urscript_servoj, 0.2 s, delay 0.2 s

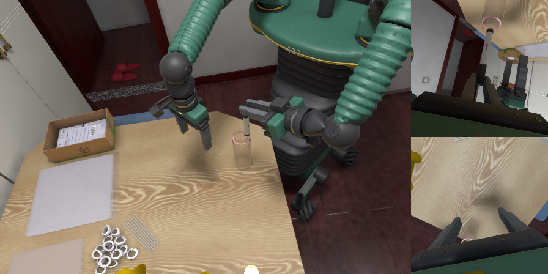R joints -12 62 8 43 -7 75 18, 642 -39 239, 0 0 -100, 0 -100 0, 90. L joints 26 45 17 95 58 76 43, 520 64 328, 0 -94 -34, 100 -1 1, 19. Torso joints 682. Camera 925 422 920, -35 -51 -79, -69 71 -15
servoj([-0.2157, 1.0802, 0.1331, 0.7522, -0.1221, 1.3099, 0.3101]) # right
rq_move(47) # right
servoj([0.4554, 0.7927, 0.2994, 1.6591, 1.0085, 1.3208, 0.7573]) # left
rq_move(211) # left
set_torso([0.682])

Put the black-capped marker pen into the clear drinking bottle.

servoj([-0.2162, 1.0792, 0.1328, 0.7541, -0.1223, 1.3081, 0.3109]) # right
servoj([0.4254, 0.7833, 0.3202, 1.6906, 1.0421, 1.2706, 0.7615]) # left
rq_move(254) # left
